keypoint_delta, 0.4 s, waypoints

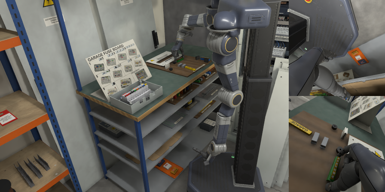R 209 730 1816, 14 98 -16, -74 0 -67, 54, tips 15 -1 125, 15 94 125, 7 43 74, -10 40 66, -22 39 59. L 232 1104 1116, -59 38 72, -49 -87 5, 96, tips 15 12 123, 21 -106 124, 4 -106 125, -13 -107 122, -28 -104 102. Base. Camera 1616, -5 50 87, 99 10 0

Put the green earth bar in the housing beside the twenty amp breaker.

R500500500492500492507500506t500504500i500492500m500500500r500500500l500500500 L500500500500500500500500500 B500500500
